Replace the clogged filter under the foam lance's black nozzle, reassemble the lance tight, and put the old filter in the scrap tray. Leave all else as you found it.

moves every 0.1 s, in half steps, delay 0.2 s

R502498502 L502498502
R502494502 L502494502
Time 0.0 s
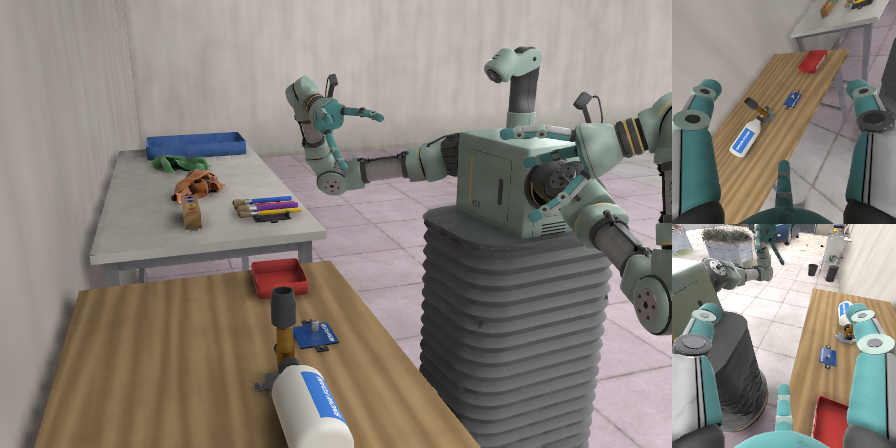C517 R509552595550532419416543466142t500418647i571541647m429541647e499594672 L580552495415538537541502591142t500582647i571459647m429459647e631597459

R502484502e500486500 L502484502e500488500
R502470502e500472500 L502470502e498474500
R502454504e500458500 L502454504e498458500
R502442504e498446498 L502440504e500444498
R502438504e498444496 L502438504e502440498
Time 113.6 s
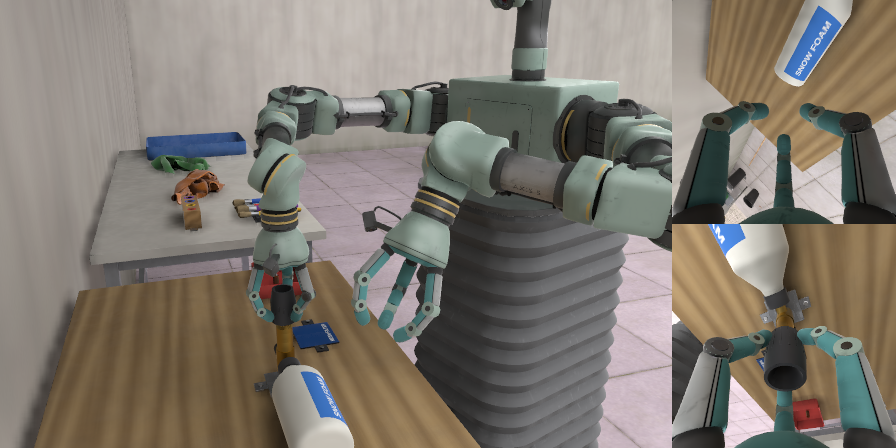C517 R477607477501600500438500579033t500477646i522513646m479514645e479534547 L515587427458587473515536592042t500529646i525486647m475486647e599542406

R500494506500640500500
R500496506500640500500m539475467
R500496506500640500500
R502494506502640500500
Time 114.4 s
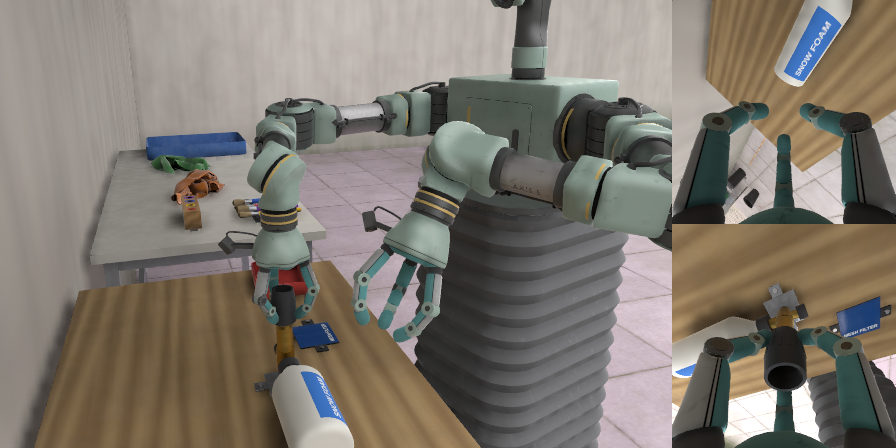C517 R477607477500600500575500566033t500477646i522513646m478513646e478541548 L515587427458587473515536592042t500529646i525486647m475486647e599542406

R504494504500640498500
R504494504500640498500
R504494504500640500500
R504496504500638500500
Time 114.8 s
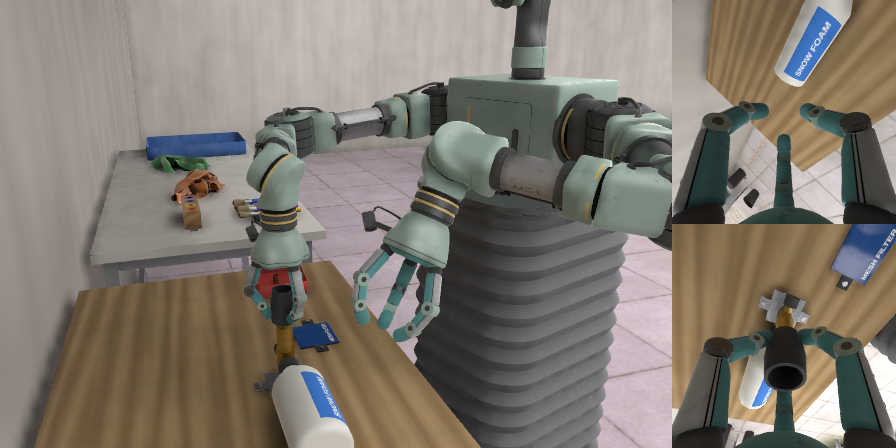C517 R477607477500600500600500492033t500477646i522513646m478513646e478545548 L515587427458587473515536592042t500529646i525486647m475486647e599542406

R504496504500638500500
R504494502500638500500
R504494502500640500500m539474467
R504494502500640500500
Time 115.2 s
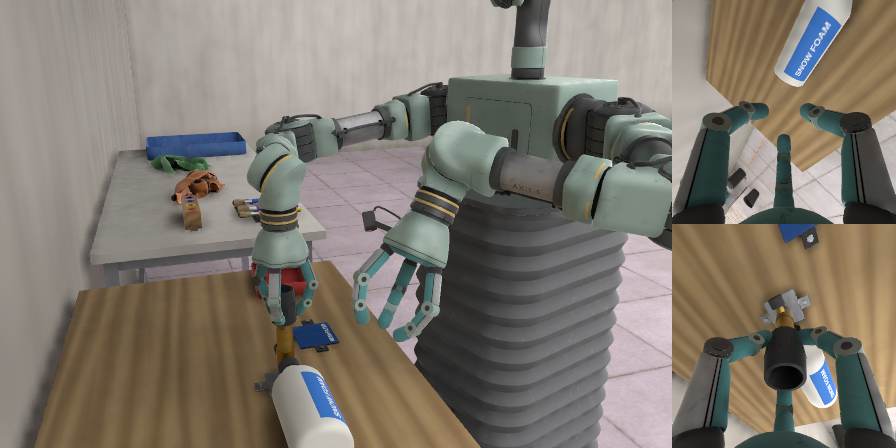C517 R477607478500600500556500417033t500477646i522513646m478513646e479549548 L515587427458587473515536592042t500529646i525486647m475486647e600542406

R502496502500640500500e512540492
R502496502500636500500
R502496502498622500500
R502494502498606500500
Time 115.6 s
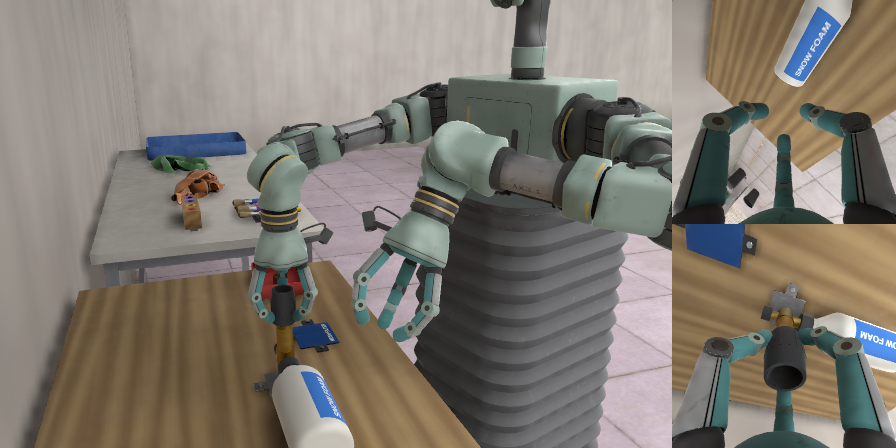C517 R477607478500600501489501401033t500477646i522513646m478513645e480555548 L515587427458587473515536592042t500529646i525486647m475486647e600542406

R500494502500590500500e518542487
R500494502500564500500
R500494502500536500500
hold
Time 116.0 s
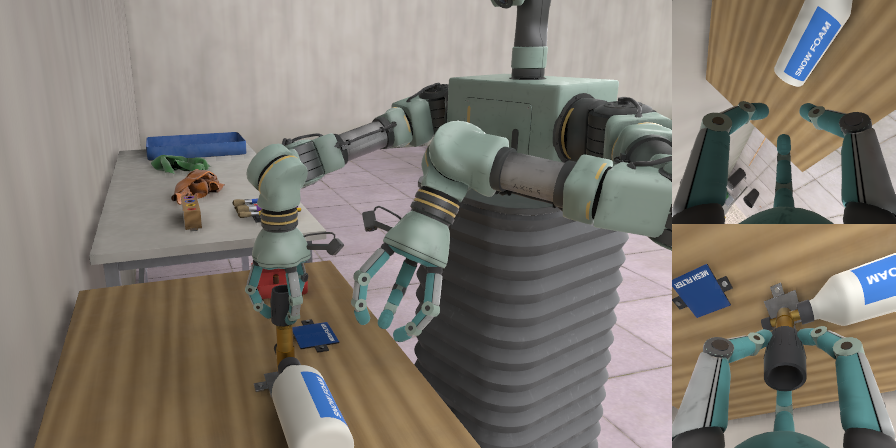C517 R477607477501600500436501423033t500477646i522513646m478513645e482562547 L515587427458587473515536592042t500529646i525486647m475486647e600542406

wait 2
Rt500531482i463479473m535477474
Rt500514494i482490492m516489492
R500494502500494502500t500499500i500500501m500500501
R500496502500482502500t500498500i501501500m499501500
